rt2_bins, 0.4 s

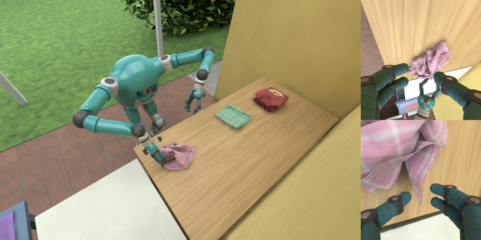R 676 -237 867, 56 15 -81, 80 15 58, 28, tips 0 -23 145, 12 22 146, -12 22 146. L 549 95 971, 29 -58 -76, 94 4 33, 37, tips 0 28 146, 12 -26 147, -12 -26 147. Base. Camera 1075 -445 1763, -49 42 -76, 63 77 2

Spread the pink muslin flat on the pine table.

0 133 129 121 128 128 128 197 128 128 128 128 128 128 128 128 128 128 128 128 128 128 128 181 128 128 128 128 128 128 128 128 128 128 128 128
